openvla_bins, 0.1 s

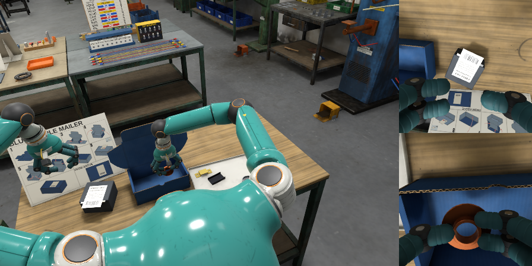R -134 162 1161, 4 75 65, -92 28 -27, 20, tips 0 -19 129, 12 17 131, -12 19 130. L -433 111 872, 13 65 75, -91 38 -18, 29, tips 0 23 130, 12 -23 131, -12 -23 131. Base. Camera 1739, -7 -80 -59

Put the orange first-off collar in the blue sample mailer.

128 128 128 128 128 128 10 128 128 128 128 128 128 128 128 128 128 128 128 128 128 128 59 128 128 128 128 128 128 128 128 128 128 128 128
